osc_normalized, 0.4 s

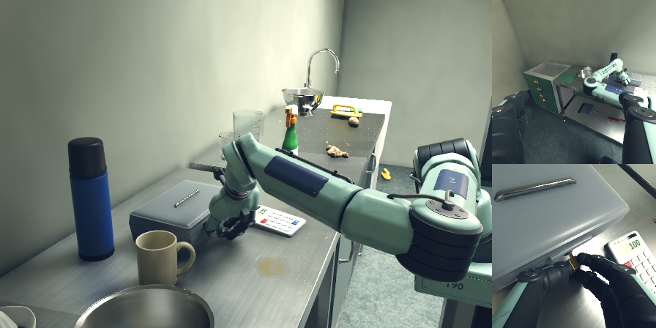R 229 -688 27, -45 -35 -82, -77 62 15, 0, tips 0 -5 174, 15 14 176, -15 5 175. L 391 85 432, 46 -81 -36, -87 -49 1, 152, tips 0 92 177, 15 -91 178, -15 -91 178. Camera 1079 -315 516, -88 -34 -33, -36 93 2

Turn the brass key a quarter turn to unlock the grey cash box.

[-0.003, -0.002, 0.013, -0.029, -0.447, -0.002, 1.00, 0.000, 0.009, -0.004, 0.000, 0.000, 0.000, 0.000, -0.006, -0.003, 0.000, 0.000, 0.000, 0.000, 0.000, 0.000, -1.00, 0.000, 0.000, 0.000, 0.000, 0.000, 0.000, 0.000, 0.000, 0.000]
